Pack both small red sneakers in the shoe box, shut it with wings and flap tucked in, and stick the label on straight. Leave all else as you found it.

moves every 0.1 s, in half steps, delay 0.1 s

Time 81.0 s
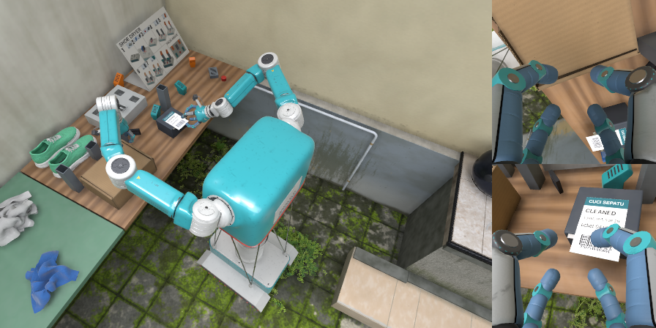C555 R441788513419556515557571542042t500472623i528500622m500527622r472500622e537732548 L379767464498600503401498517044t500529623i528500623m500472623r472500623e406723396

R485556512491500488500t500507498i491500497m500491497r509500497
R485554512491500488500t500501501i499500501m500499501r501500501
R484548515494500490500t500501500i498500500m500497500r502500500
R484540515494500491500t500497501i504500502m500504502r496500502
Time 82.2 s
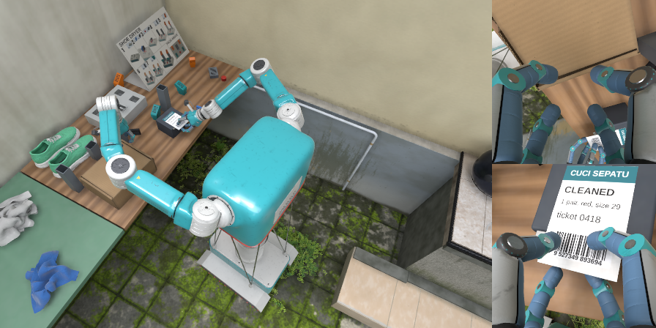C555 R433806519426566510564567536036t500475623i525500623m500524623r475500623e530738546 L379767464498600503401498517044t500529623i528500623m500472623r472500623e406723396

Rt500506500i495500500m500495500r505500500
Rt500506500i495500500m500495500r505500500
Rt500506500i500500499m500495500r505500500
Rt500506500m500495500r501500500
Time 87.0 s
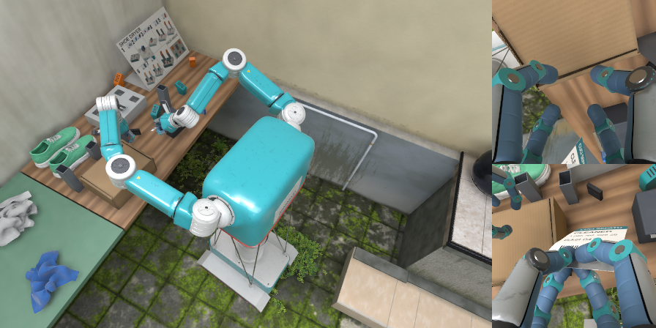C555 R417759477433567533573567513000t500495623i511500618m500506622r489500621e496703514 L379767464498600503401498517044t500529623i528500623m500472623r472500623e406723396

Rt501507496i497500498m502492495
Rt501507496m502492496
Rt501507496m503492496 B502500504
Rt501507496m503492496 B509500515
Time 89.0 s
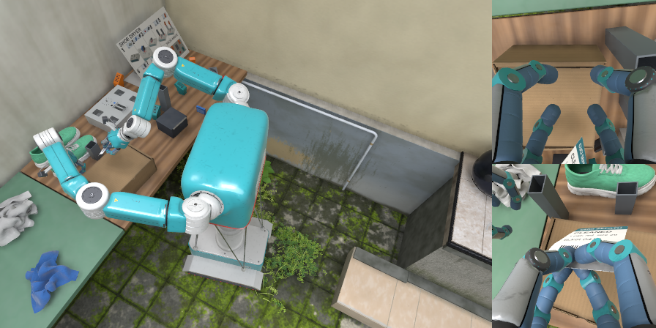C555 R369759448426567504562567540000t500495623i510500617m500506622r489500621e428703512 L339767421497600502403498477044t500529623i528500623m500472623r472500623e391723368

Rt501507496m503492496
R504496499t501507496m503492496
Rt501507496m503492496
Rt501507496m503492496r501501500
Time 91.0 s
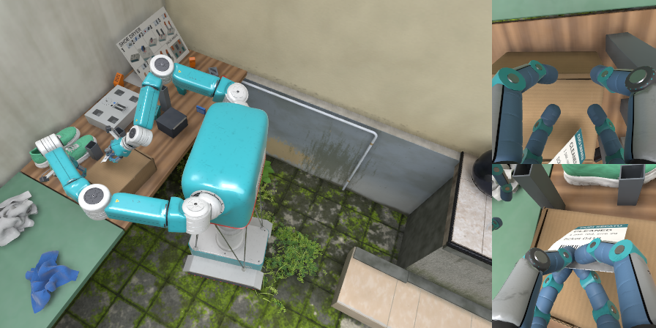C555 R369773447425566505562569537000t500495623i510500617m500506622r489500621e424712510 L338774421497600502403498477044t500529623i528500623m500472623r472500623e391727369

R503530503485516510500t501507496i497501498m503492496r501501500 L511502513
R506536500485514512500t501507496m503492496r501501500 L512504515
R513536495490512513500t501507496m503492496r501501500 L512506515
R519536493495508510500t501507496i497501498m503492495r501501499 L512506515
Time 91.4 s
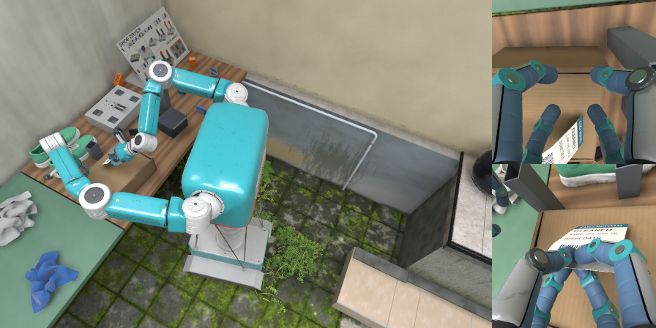C555 R370781447420559507559577523000t500495623i510500617m500506622r489500621e422719509 L340776425497600502403498477044t500529623i528500623m500472623r472500623e391727370

R525534486502504510500t501507496i497501498m503492495r501501499 L512504515
R526534485506500510500t501507496i497501498m503492495r501501499 L512504515
R525534486509500512500t501507496i497501499m503492496r501501500 L512504515
R519528488507500512500t501507496i497501499m503492496r501501500 L517506521
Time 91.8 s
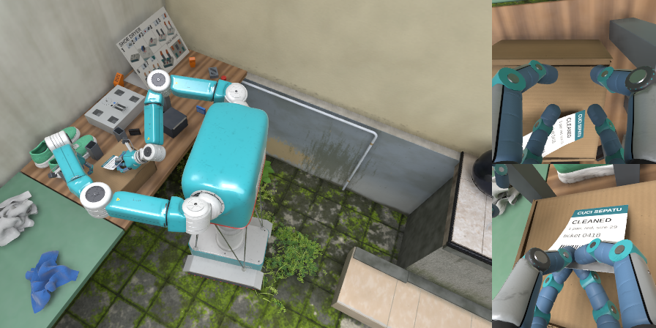C555 R375788445416554509554580524000t500495623i510500617m500506622r489500621e421724505 L342777427497600502403498477044t500529623i528500623m500472623r472500623e391728371

R512518491506500510500t501507496i497501499m503492496r501501500 L522510530
R507508497t501507496i497501498m503492496r501501499 L531516541
Rt501507496i497501498m503492496r501501499 L541518549
Rt501507496i497501498m503492495r501501499 L545520553
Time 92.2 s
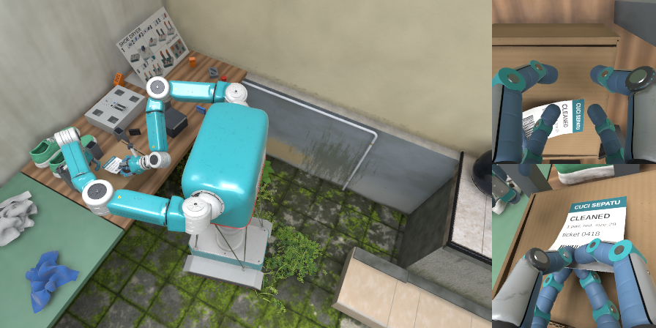C555 R377791443413548511549583527000t500495623i510500617m500506622r489500621e420728499 L347781435497600502403498477044t500529623i528500623m500472623r472500623e391729375

Rt501507496i497501498m503492496r501501500 L545522555
Rt501507496i497501498m503492496r501501500 L545524555
Rt501507496i497501498m503492496r501501500 L545524553
Rt501507496i497501498m503492495r501501499 L535524540501502502500
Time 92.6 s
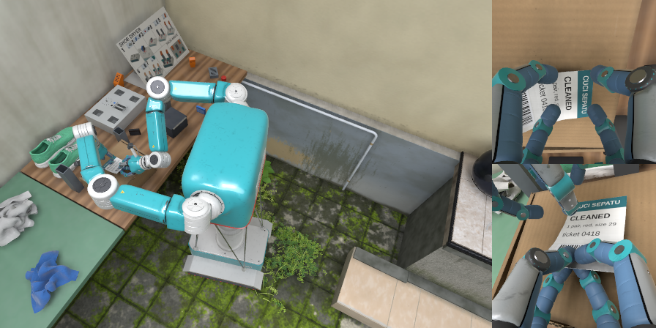C555 R377791443413548511550582527000t500495623i510500617m500506622r489500621e420728500 L357786447497600502403498477044t500529623i528500623m500472623r472500623e392732382

Rt501507496i497501498m503492495r501501499 L522526524
R502498499501500502500t501507496i497501498m503492495r501501499 L511528511500500500500
Rt501507496i497501498m503492496r501501500 L505528502
Rt501507496i497501498m503492496r501501500 L504524499
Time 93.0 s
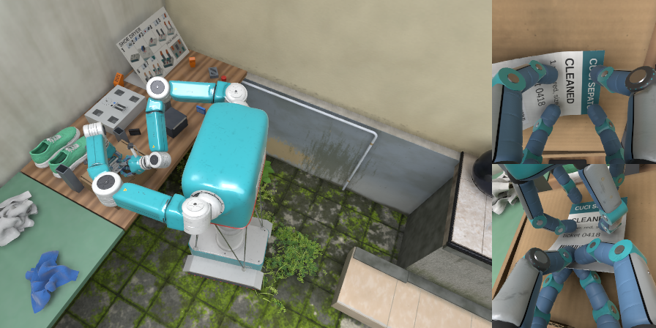C555 R377792443413548511549583528000t500495623i510500617m500506622r489500620e420729499 L361793452497600502402497478043t500529623i528500623m500472623r472500623e394736386

Rt501507496i496501498m503491495r501501499 L503520497
R502494499t500503498i498500499m501495497r501501499 L501520497i501500501
Rt500499500i501500500m500499499r500500499 Lm500498502
Rt500498500i502500500m500500499r498500500 L501516497i502500502
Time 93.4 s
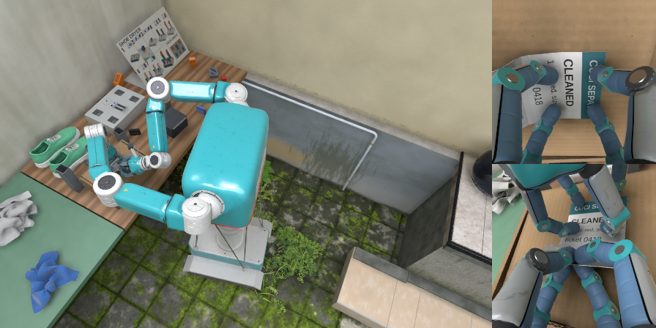C555 R377792443413548511549583528001t500495623i510500617m500509624r489500620e420729499 L361794452497600502402498478043t500529623i528500622m500473622r472500623e394737386

Rt500496500i503500500m500500498r497500500
Rt500496500i504500501m500500498r495500501 Lm500497502
Rt500486500i513500503m500508497r488500501 Li503500502
Rt500486500i514500504m500509497r485500502 Lm500496502
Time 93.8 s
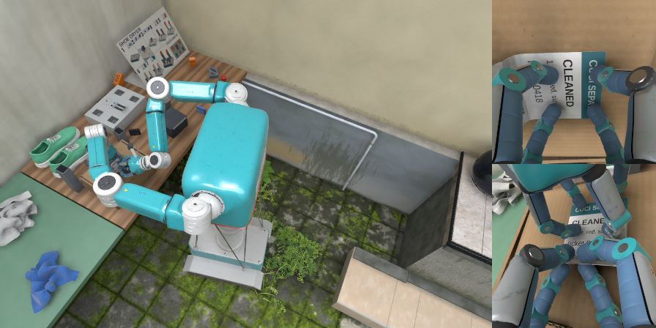C555 R376792443413548511549583528012t500490623i514500618m500516625r485500621e420729499 L361795453497600503402498478042t500529623i528500623m500473623r472500623e394737386

Rt500489500i511500504m500509497r489500502 Li503500502r499500501
Ri505500503m500507498r496500502
Ri500500502r502500501 Lt500500501i504500502
Ri497500501m500504499r504500500 Lm500495502r498500501
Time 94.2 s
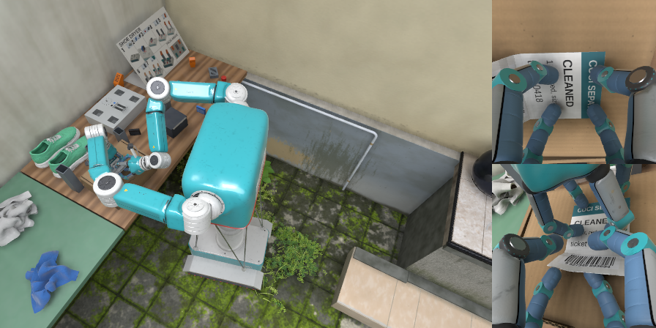C555 R376791443413547511548583527033t500477623i526500623m500524622r474500623e420729499 L361795453497600503402497478042t500529623i527500623m500473623r472500623e394737386

hold
Rm500502500
Li505500502
Rm500498501r501500500
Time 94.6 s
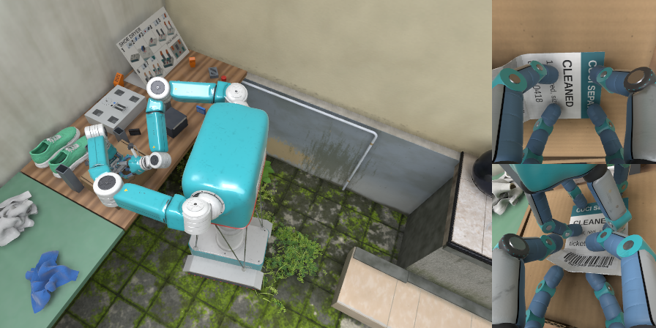C555 R377791443413547511549583527035t500477623i523500623m500526622r476500623e420729499 L361795453496600502403497478042t500528623i528500623m500472623r472500623e394737386

Rm500497501 Lt500501500m500495502
Lr498500501
R498500501m500498501 Lm500494502r497500501
Lt500501500m500494501
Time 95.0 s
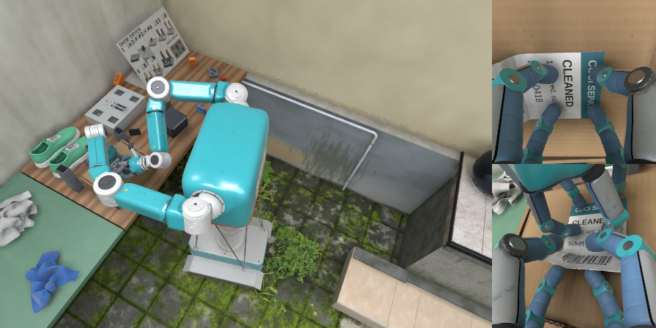C555 R377791443413548511549583528033t500477623i523500623m500524623r477500623e420729499 L361795453497600502402497478043t500528623i528500623m500472623r472500623e394737386

R497500499 Lt500501500i505500501
Rm500499500
Li506500501
R504498499 Lm500494502
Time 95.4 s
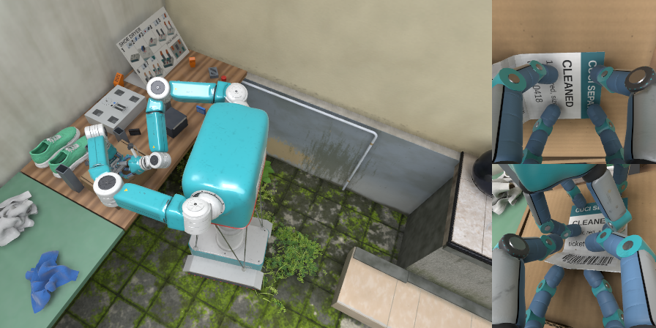C555 R377792443413548511549583528032t500477623i523500623m500523623r477500623e420729499 L361795453497600503402497478044t500529623i528500623m500471623r472500623e394737386

R510496494
R521490487
R531486481 Lr496500501
R540480476499500498500t500494500i506500500m500506500r494500500
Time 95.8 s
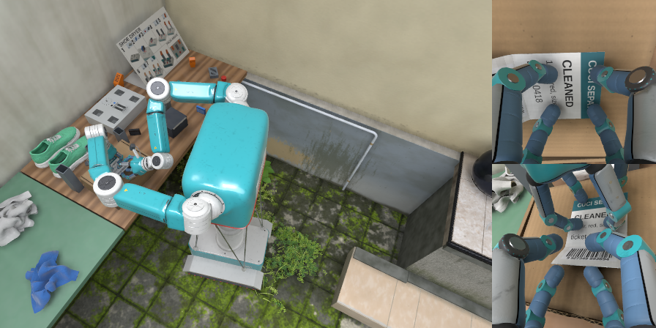C555 R380790441413548511549583528032t500477623i523500623m500523623r477500623e420729498 L361795453496600503402497478044t500529623i529500623m500471623r472500623e394737386

R545468472500500496500t500485500i515500500m500515500r485500500
R546452469502498493500t500482500i518500500m500518500r482500500 L501510497i506500502
R550438468509490486500 L501504497
R550432468518484480500 L504492494
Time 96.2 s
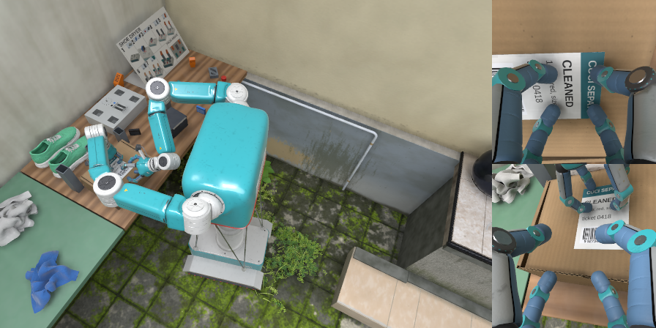C555 R390782435415552511552580530061t500462623i536500623m500537624r463500623e421725493 L361795453497600503402497478044t500529623i529500623m500471623r471500623e394737386

R540442476516486481500 L511478489
R528458483510492487500 L522470485i499500500m500499500r501500500
R514478492 L538480476i496500499m500504499
L548494470i495500499r503500500
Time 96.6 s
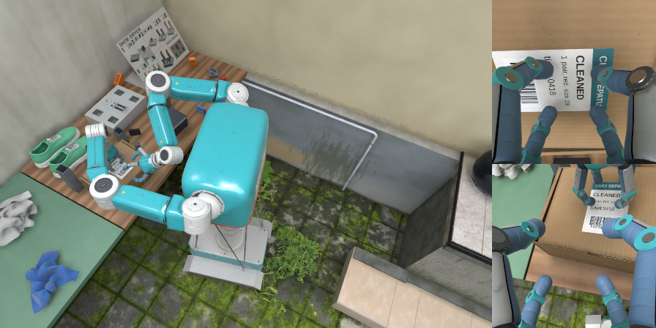C555 R397772430421560509558570542070t500458623i541500623m500541623r459500623e422715491 L364791450497600502402497478049t500529623i533500625m500467625r469500624e393735383

L546506469t500499500i497500499m500504499
R502498499500500500500 L538512476
L523516487
L509518496
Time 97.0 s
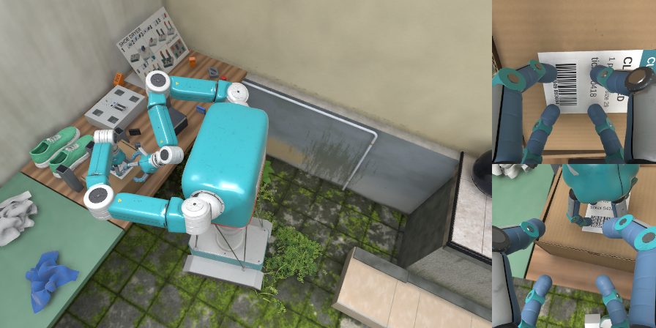C555 R398772430421560509558570542070t500458623i541500623m500541623r459500623e422715491 L373793444496600502403497478044t500528623i529500623m500471624r471500624e391736372

L502516499
L502510499
Lr499500500
hold
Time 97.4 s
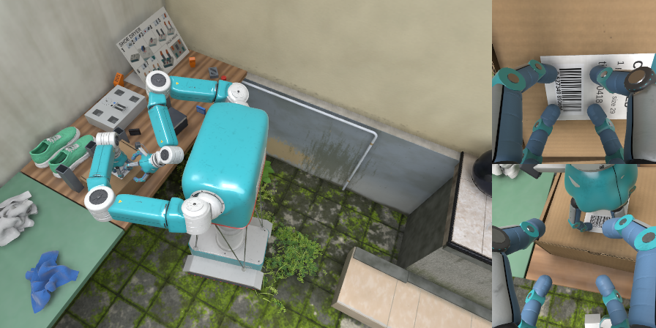C555 R398772430421560509558570542070t500458623i541500623m500541623r459500623e422715491 L373795444496600503403497478043t500528623i529500623m500471623r472500623e391737372

hold
L499494498t500506500i506500500m500494500r493500500
L497478499t500516500i515500500m500485500r484500500
L495452498t500514500i513500500m500486500r485500500
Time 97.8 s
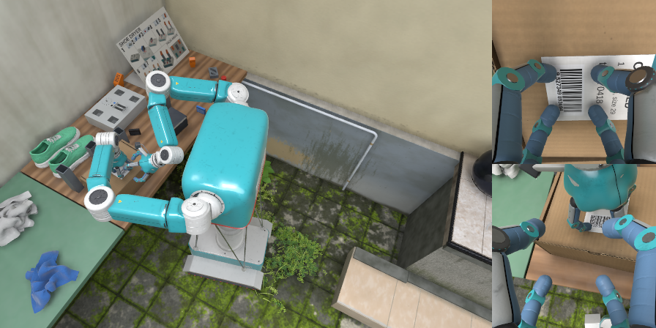C555 R398772430421560509558570542070t500458623i541500623m500541623r459500623e422715491 L373794444497600502403497478055t500534623i534500623m500466623r466500623e391736372

L491434493t500508500i508500500m500492500r492500500
L481430479t500501500
L467432466
L458438452
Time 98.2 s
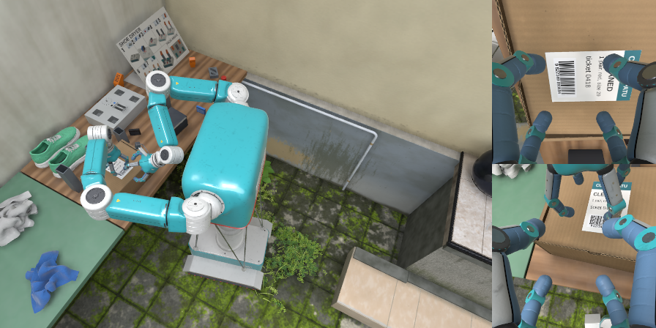C555 R398772430421560509558570542070t500458623i541500623m500541623r459500623e422715491 L370781441497600502402497478070t500542623i542500623m500458623r458500623e390730371

L453442445
L452444444
L455446445
L464456458
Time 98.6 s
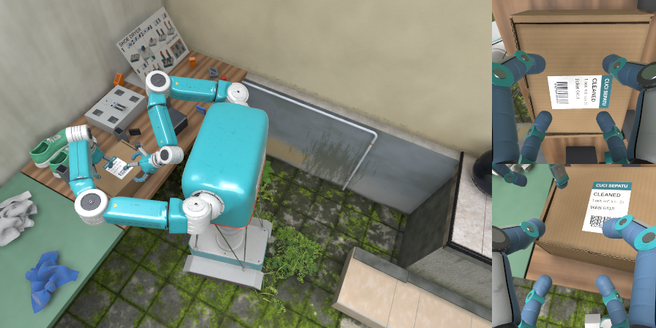C555 R398772430421560509558570542070t500458623i541500623m500541623r459500623e422715491 L359769429497600502402497478070t500542623i542500623m500458623r458500623e391724363

L476470471
L488484485
hold
hold
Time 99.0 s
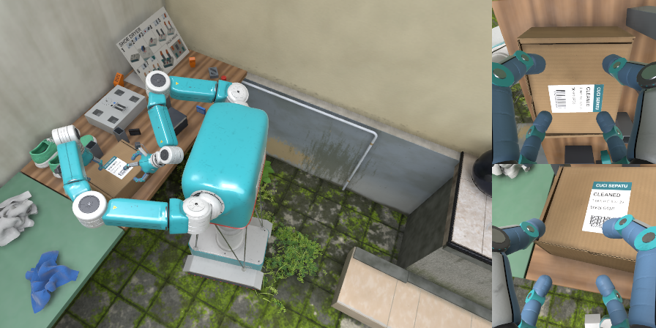C555 R398772430421560509558570542070t500458623i541500623m500541623r459500623e422715491 L354764424497600502402497478070t500542623i542500623m500458623r458500623e391721360

hold
hold
hold
hold
